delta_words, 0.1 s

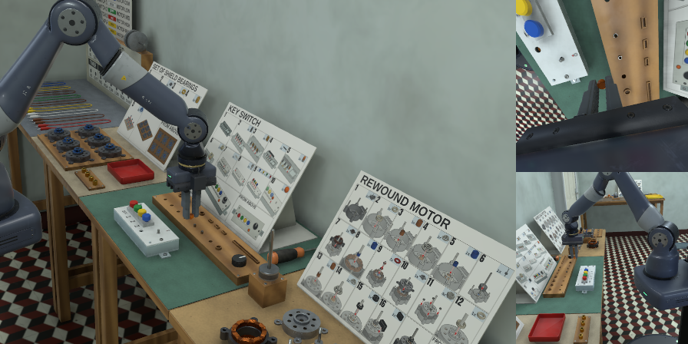R -116 649 1272, 1 100 0, 84 -1 55, 14. Base. Camera 747, 3 38 92, 100 -8 0

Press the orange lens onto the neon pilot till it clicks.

R left 52 up 1 away 3 tipaway 0 close 14 B500500500
